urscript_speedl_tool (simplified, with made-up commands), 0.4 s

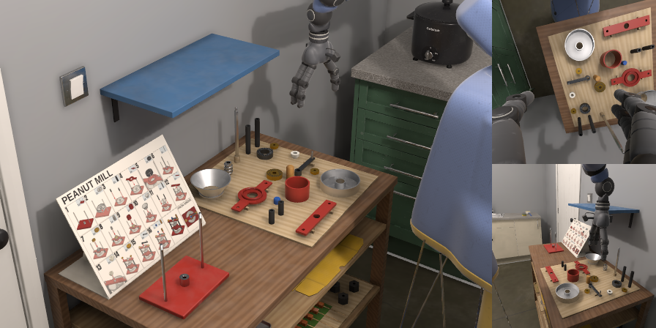R 213 1040 2214, 0 100 0, -77 0 -63, 143, tips 0 -84 177, 15 82 179, -15 82 179. Base. Camera 2129, -1 51 86, 100 1 0

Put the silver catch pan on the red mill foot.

speedl(in_tool([0.154, 0.017, 0.137, 0.00, -0.04, -0.88]), a=5)
rq_move(60)
set_thumb([0.000, 0.019, 0.001])
set_index([0.000, -0.033, 0.001])
set_middle([0.000, -0.033, 0.001])
set_base([0.000, 0.000, 0.000])
